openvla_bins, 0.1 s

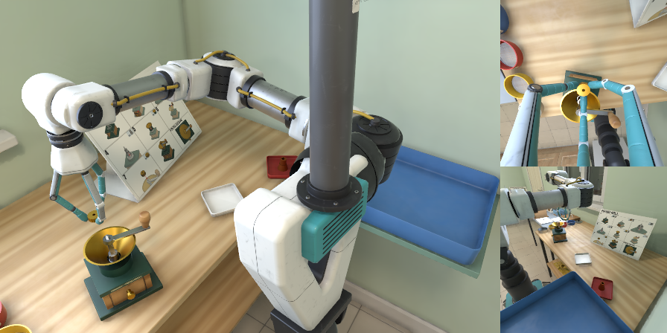R -347 109 845, -1 79 62, 96 -16 22, 22, tips 0 -18 198, 15 9 198, -15 9 199. Base. Camera 788, 0 -79 -61

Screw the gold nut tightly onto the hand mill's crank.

137 130 116 128 111 115 11 128 128 128 128 128 128 127 128 128 128 128 128
